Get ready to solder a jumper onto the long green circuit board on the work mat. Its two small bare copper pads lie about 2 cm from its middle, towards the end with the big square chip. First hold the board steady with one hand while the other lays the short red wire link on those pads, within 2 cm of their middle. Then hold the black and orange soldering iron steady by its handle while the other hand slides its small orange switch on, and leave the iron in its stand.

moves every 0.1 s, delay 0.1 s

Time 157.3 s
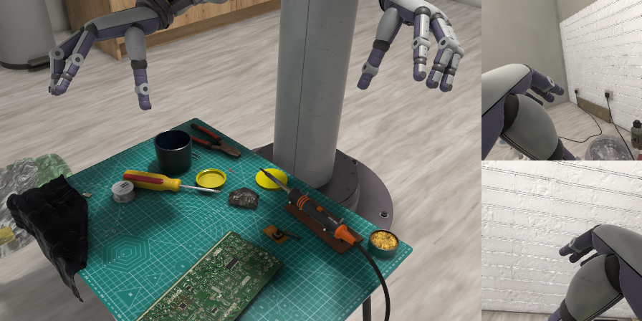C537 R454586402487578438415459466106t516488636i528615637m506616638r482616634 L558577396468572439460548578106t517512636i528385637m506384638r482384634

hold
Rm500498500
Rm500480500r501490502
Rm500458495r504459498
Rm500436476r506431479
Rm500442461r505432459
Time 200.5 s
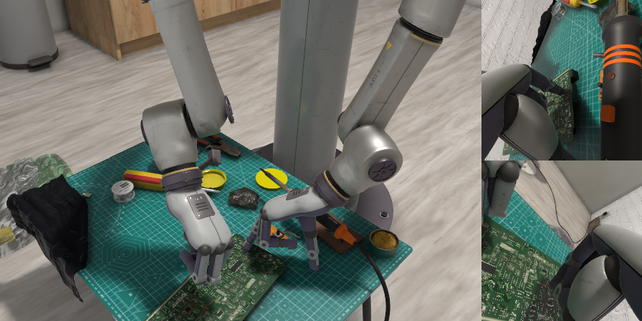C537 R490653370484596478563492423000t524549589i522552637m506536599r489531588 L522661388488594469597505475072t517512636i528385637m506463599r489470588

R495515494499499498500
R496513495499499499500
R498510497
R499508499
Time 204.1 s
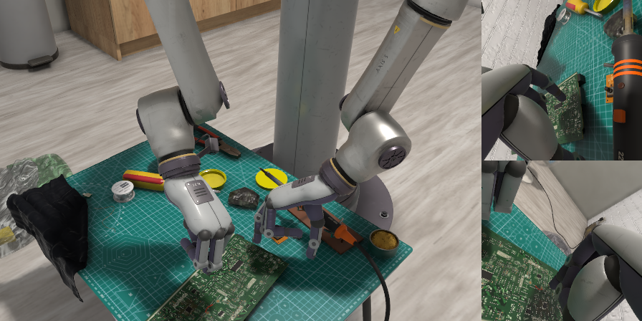C537 R491647372488596475564489424000t524549588i522552637m506536598r489531588 L525653389487594469597505475048t517496637i527400638m506463599r489470588

R512482522500502496500 L529469506503496501500t500488500i499511500
R517488523499503493500 L523479505507490502500t500490500i499511500
R521493523499503491500 L516488504508487503500t500502500i500501500
R524495523499504490500 L512494503509485504500t500497499i500505499m500501498r500500498
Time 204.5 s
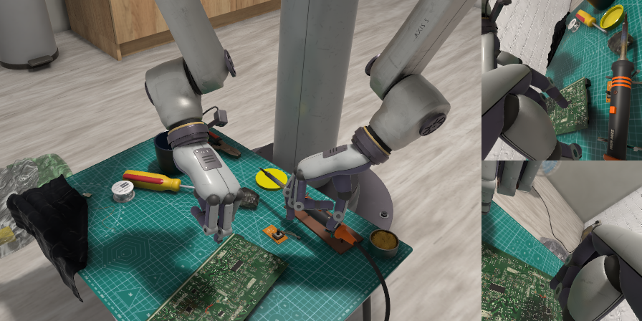C537 R496639382493596475561484422000t524549588i522552637m506536598r489531588 L536640391488595472598507482026t517481637i526414638m506463599r489470588

R524496523499504491500 L509497503509485504500t500501500i500504500m500500499r500499500
R523495524499504491500 L508497503509485503500t500497500r500500501
R523495523499504490500 L508498503509485503500t500496500i500504500m500500501r500500501
R524496523498504490500 L508498503509485504500t500495499i500504499m500501500r500501500
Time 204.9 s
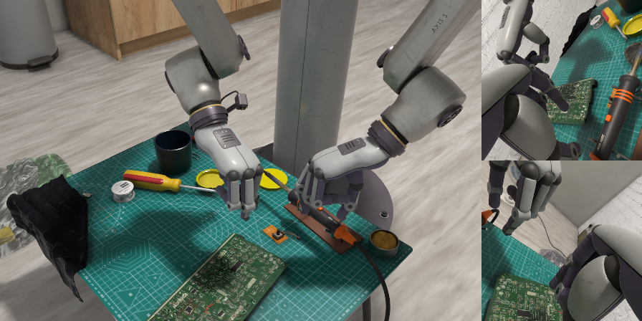C537 R507636392504596473553475419000t524549588i522552637m506536598r489531588 L540638393488598483599514506023t517481637i525419638m506464598r489469588

R524496523498504491500 L509497503508485504500t500489498i499511498m500502496r500501495
R524495523499504491500 L509497502508485504500t500499500i500501500m500499500r500499500
R523495523499504491500 L508498502509485503500t500496500i500505500m500500499r500500499
R524496523499504491500 L508498504509485503500t500504501i501495501m500499503r500500503
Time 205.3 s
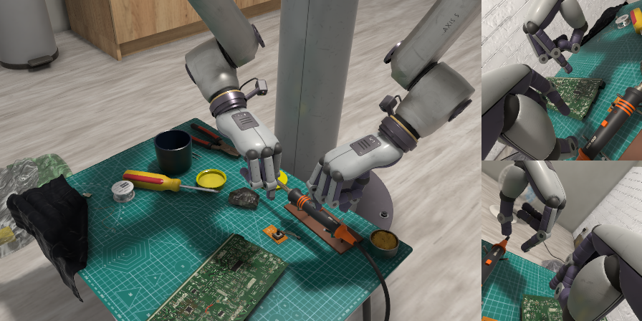C537 R517634402516594470543466417000t524549588i522552637m506536598r489531588 L544637395484598492594517531011t517473636i524426637m506465596r489470586

R526500519499503492500 L508497504508485504500
R529504515499502493500 L509497503509485504500
R526506508499501496500 L509498503509485503500
R522508502 L509498503508485503500
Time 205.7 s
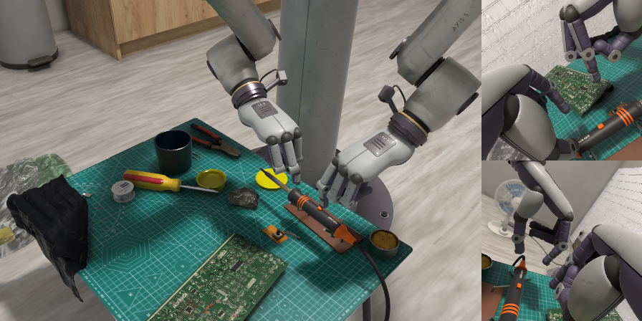C537 R529633410525591468535460415000t524549588i522552637m505536598r489531588 L548636397479598502583517553017t517476637i525422638m505464599r489470588

R516508499 L509498503508485504500
R512506499 L509498503509485504500
R508503499 L508499503509485504500
R503501499500501500500 L505500504508486503500
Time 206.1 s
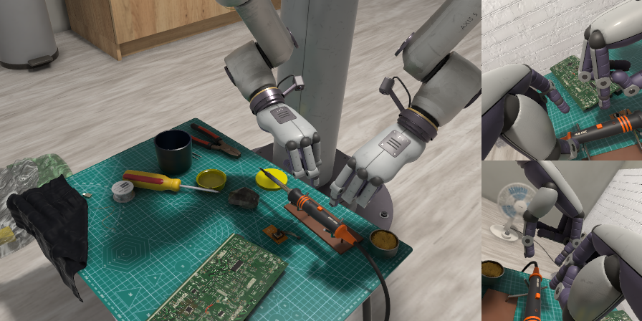C537 R537636410526591467534460415000t524549588i522552637m506536598r489531588 L551635398473596509567512573017t517476637i525422638m505464599r489470588

L496504504506489503500
L484510504504494502500
L480512503
L483510502
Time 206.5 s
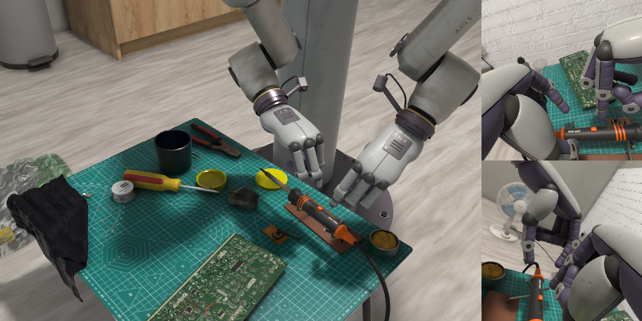C537 R538636410526591467534460415000t524549588i522552637m505536598r489531588 L549637400467593513554508584017t517476637i525422638m506464599r489470588

L489506501
hold
hold
R500501500 L500501500
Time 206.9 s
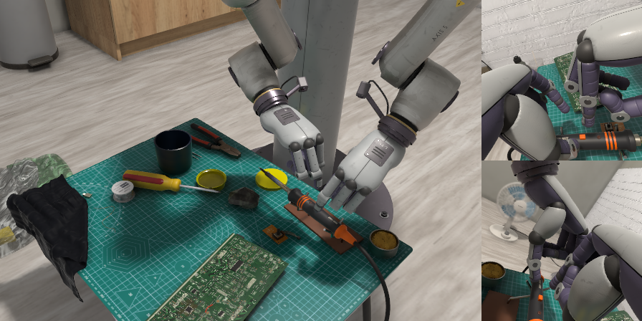C537 R538637410526591467534460415000t524549588i522552637m506536598r489531588 L544640401467593513554507584017t517476637i525422638m505464599r489470588

R499506500 L500505500500499500500
R498512500 L500511500
R498514500 L500517501
R499514500 L500520500
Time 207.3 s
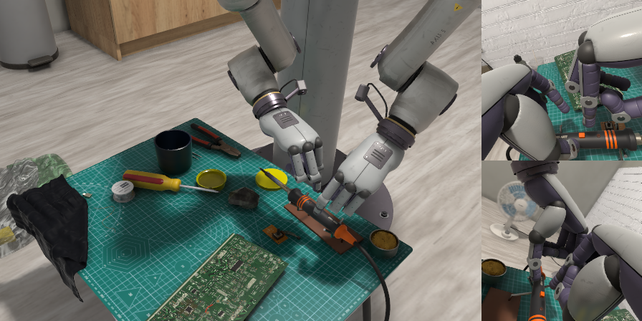C537 R537639410526591467534460415000t524549588i522552637m506536598r489531588 L544642401467593513553507584017t517476637i525422638m506464599r489470588

R500512501 L500518501
R500508500 L501514500
R499504500 L501510499
L500507500
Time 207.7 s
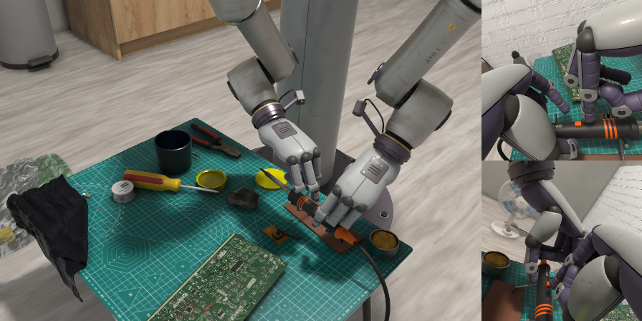C537 R537644410526591467534459415000t524549588i522552637m505536598r489531588 L544650401466593513553507584017t517476637i525422638m505464599r489470588

L500504500
hold
hold
R500502500 Lt500497500i500502500
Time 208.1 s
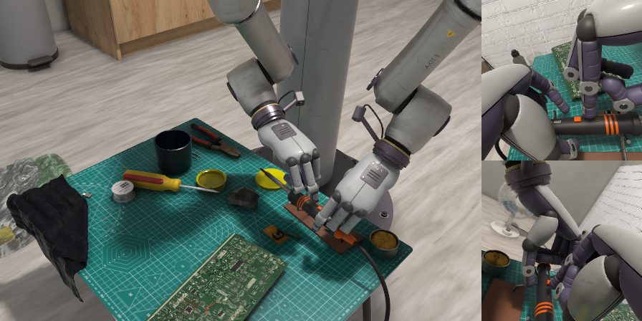C537 R537644410526591467534460415000t524549588i522552637m505536598r489531588 L544652401467593513553507584017t517476637i525422638m506464599r489470588

R500503500 Lt500495500i500504500
R500503500 Li500504500
R500503500 Lt500496500i500504500
R500503500 Lt500496500i500504500
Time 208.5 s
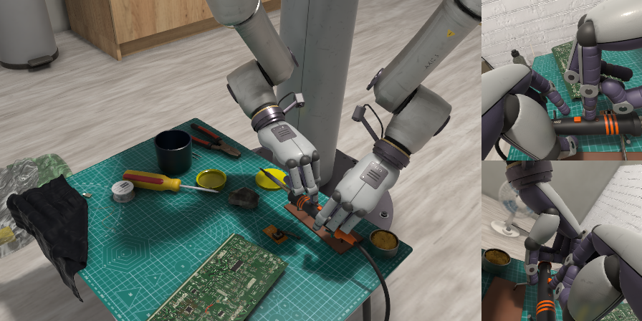C537 R537646410526591467534460415000t524549588i522552637m505536598r489531588 L544651401467593513553507584011t517472637i525425638m506464599r489470588

R500503500 Li500504500
R500503499 Lt500496500i500504500
R500503500 Lt500501500i500504500
Li500504500
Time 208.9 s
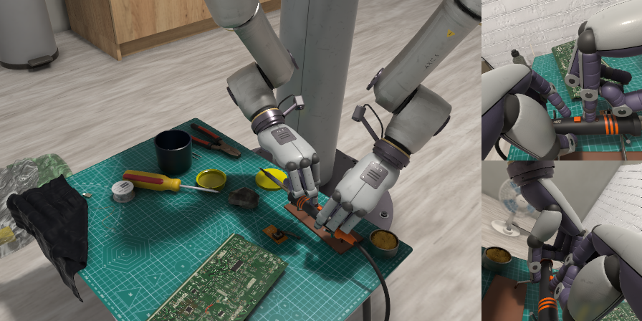C537 R537647410526591467534459415000t524549588i522552637m506536598r489531588 L544651401467593513553507584006t517469637i524430638m506464599r489470588

Li500504500
R500500500i500499500 Li500505500
Lt500495499i500504499m500500499r500500499
Lt501488497i499510496m500502495r500501496
R502500498 Lt501487497i499511495r500502495
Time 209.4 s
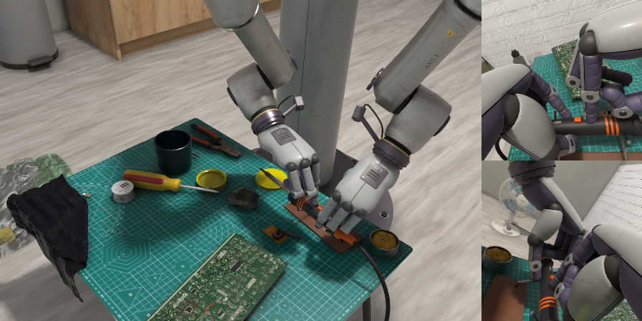C537 R537647410526591467534460415000t524549588i522552637m505536598r489531588 L544651401467593513553507584004t517470637i524434638m506464598r489470588

R504500495 Li499512496m500502495r500501495
R504500494 Lm500502495r500501495
R504500494 L499500500m500502495r500501495
R504500494 L499500501m500502495r500501495
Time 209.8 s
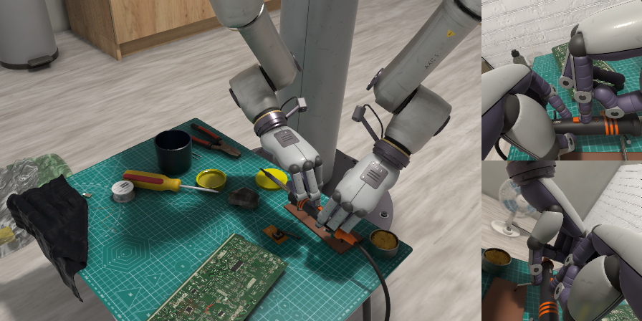C537 R538647409526591467534460415000t524549588i522550636m506536598r489531588 L544651401467593513553507584001t516468636i524435638m505467592r489471581

R504500495 Li499511496m500501495r500501495
R504500495i500502501 Lt502487497i499512495m500501495r500501495
R504501495 Lt503485496i499515494m500501495r500501495
Ri500506502 Lt504482495i499517493m500501495r500500496
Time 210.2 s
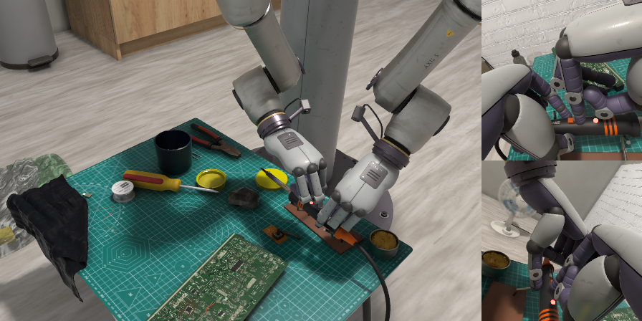C537 R540647407526591467534460415000t524548588i522547635m506536598r489531588 L544651401467593513553507584000t515468636i524435638m505468585r489473575

Lt505480494i498520492m500500496r500499497
Ri501508503 Lt505477493i498522490m500500497r500499497
Ri501509503 Lt506475492i498524489m500499497
R501500499i501510504
R499499501i501511504
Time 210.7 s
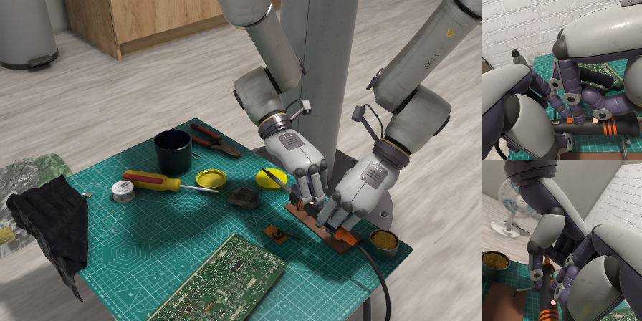C537 R540647406526591467534460415000t524548588i522547635m506536598r489531588 L544651400467593513553507584000t514467636i524435638m505468579r489472570

R498498503i501512504
R498493502i501511504
R499489500 L500501501
R500491498
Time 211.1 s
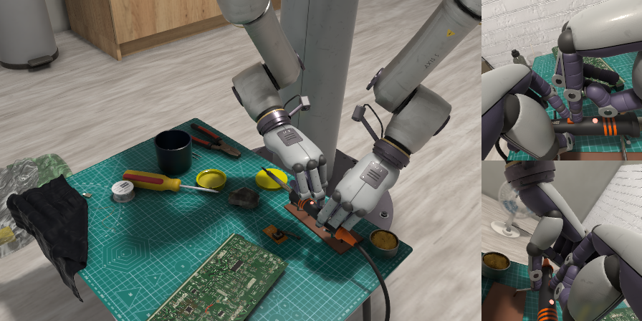C537 R539645407526591467534460415000t524549588i523557639m505536598r489531588 L544651401467593513553507584000t515467636i524435638m506468579r489472570

Ri500496499 L500500500t506483495i499518493
Ri499493498 Lt506481494i498520492
Lt506482494i498518492
Lt505490498i499512496m500500499
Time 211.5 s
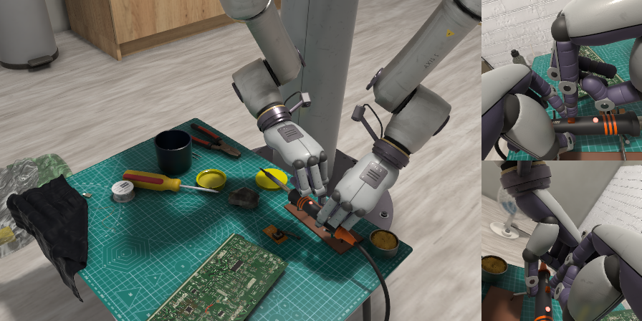C537 R539643407526591467534460415000t524549588i523554638m506536598r489531588 L544651401467593513553507584000t515467636i524435638m506468579r489472570

hold
hold
R497494501 Lt502494499i499506498
R495488501 Lt500499500i500500499m500500501
R493486501 Lt500501500i500499500
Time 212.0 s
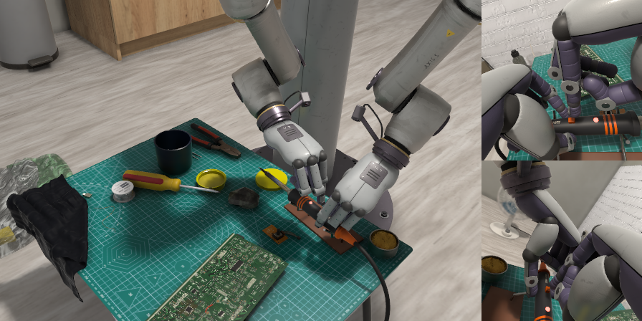C537 R539642407526591467534460415000t524549588i522552637m505536598r489531588 L544651401467593513553507584000t516468637i524435638m505468578r489472570

R492485501 L500500500i500499500
R490485500 L500498500t500502500i500498500
R490486501 L500495500t500503500i500498500
R491488501 L500489499t501508500i501490500m500499507r500500507
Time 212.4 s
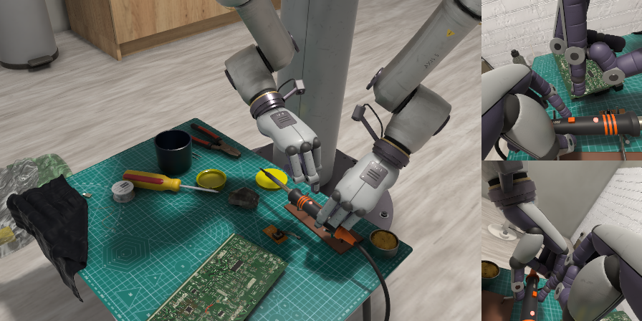C537 R535636408526591467534460415000t524549588i522552637m506536598r489531588 L544651401467593513553507584003t515470637i524432638m506468579r489472570

R492489501 L501482499t501512500i501486500m500498512r500499510
R493491501 L503474499t501511500i501486500m500498513r500499510
R495492500 L506469499t501506500m500497511r500498510
R496494500 L508469499m500497508r500498508
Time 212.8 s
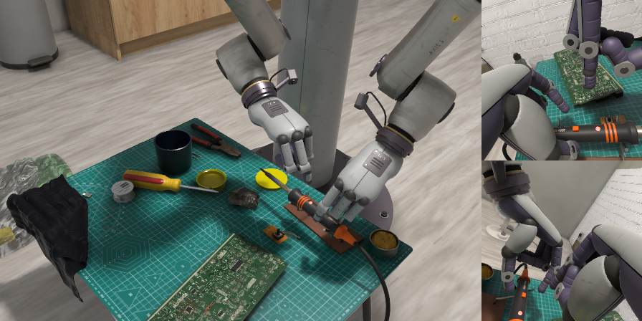C537 R532631408526591467534460415000t524549588i522552637m506536598r489531588 L545643401467593513553508584021t516480637i525419638m505467590r489471579

R497496501 L508474499
L505486500r500499503
R500499499 L502495500m500500501
hold
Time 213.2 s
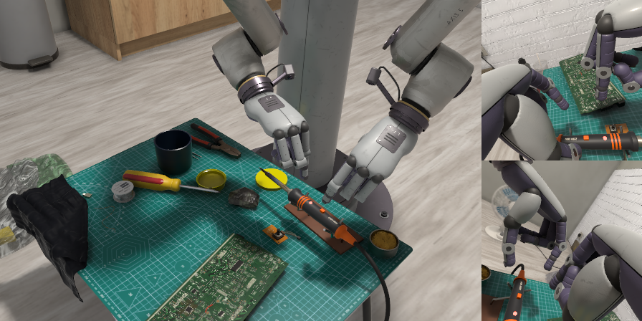C537 R530629408526591467534460415000t524549588i522552637m505536598r489531588 L548633400467593513553508584027t517483637i526415638m505464598r489470587

hold
hold
hold
hold
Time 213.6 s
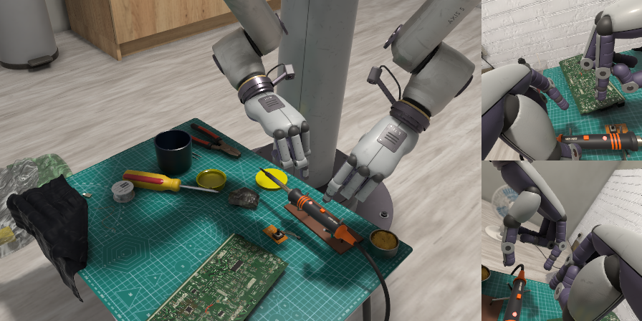C537 R531629408526591467534460415000t524549588i522552637m505536598r489531588 L548633400467593513553507584027t517483637i526415638m505464598r489469588

hold
hold
hold
hold
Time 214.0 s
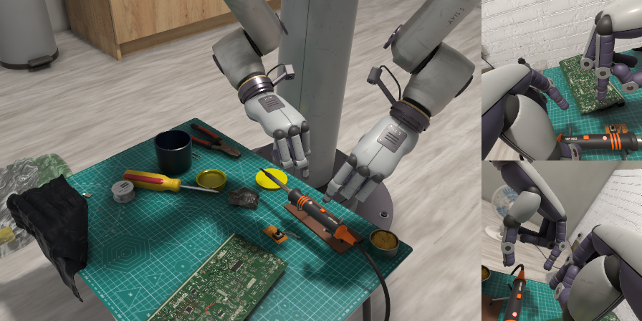C537 R531629408526591467534460415000t524549588i522552637m506536598r489531588 L548633400467593513553507584027t517483637i526415638m506464598r489469588

done
